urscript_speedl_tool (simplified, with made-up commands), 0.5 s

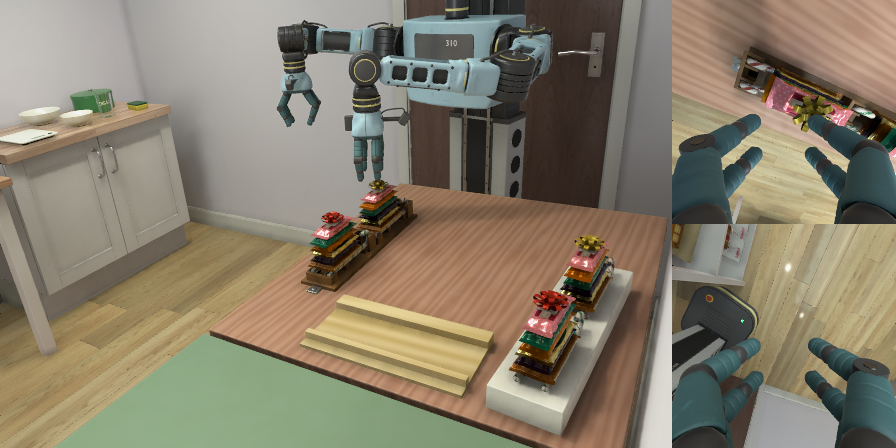R -131 374 1568, 1 100 0, -99 1 15, 44, tips 19 -30 131, 19 31 132, -19 29 131, -19 -29 131. L 43 404 1173, 0 100 0, -16 0 -99, 43, tips 18 30 131, 19 -30 131, -19 -30 131, -19 30 131. Base. Camera 544, -3 41 91, 100 8 0

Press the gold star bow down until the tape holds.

right: speedl(in_tool([0.000, 0.000, 0.000, 0.00, 0.00, 0.00]), a=5)
right: rq_move(155)
right: set_thumb([0.000, 0.000, 0.000])
right: set_index([0.000, 0.000, 0.000])
right: set_middle([0.000, 0.000, 0.000])
right: set_ring([0.000, 0.000, 0.000])
left: speedl(in_tool([-0.001, 0.001, -0.035, 0.00, 0.00, 0.00]), a=5)
left: rq_move(156)
left: set_thumb([0.000, 0.000, 0.000])
left: set_index([0.000, 0.000, 0.000])
left: set_middle([0.000, 0.000, 0.000])
left: set_ring([0.000, 0.000, 0.000])
set_base([0.000, 0.000, 0.000])
